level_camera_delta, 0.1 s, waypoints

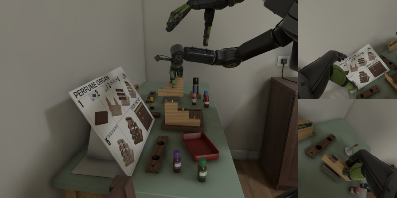R 130 293 1124, 0 100 0, 6 0 100, 5, tips 16 35 125, 22 56 127, 4 54 125, -13 51 123, -27 50 110. L 120 10 643, -37 91 20, 87 41 -26, 96, tips 15 12 123, 21 -106 124, 4 -106 125, -13 -107 122, -28 -104 102. Base. Camera 1185, -1 31 95, 100 4 0

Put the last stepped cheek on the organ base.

R500500496499493499495t500515495i499489496m500499500r500497499l499500500 L500500500t500500500
